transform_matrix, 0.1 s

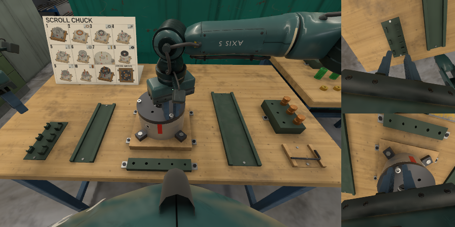R 417 9 1001, -1 -1 -100, -43 91 0, 20. L 409 443 1027, 1 0 -100, -49 -87 -1, 29. Base. Head 2 47. Camera 109 2 1331, 68 2 -73, 3 -100 0
right matrix: -0.905 -0.425 -0.011 0.417 -0.425 0.905 -0.007 0.009 0.013 -0.001 -1.000 1.001; gripper: 0.020
left matrix: 0.871 -0.491 0.013 0.409 -0.491 -0.871 0.002 0.443 0.010 -0.008 -1.000 1.027; gripper: 0.029
base: 0.000 0.000 0.000
head: 0.028 0.820

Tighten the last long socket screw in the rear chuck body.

right matrix: -0.900 -0.436 -0.011 0.417 -0.436 0.900 -0.006 0.009 0.012 -0.001 -1.000 1.001
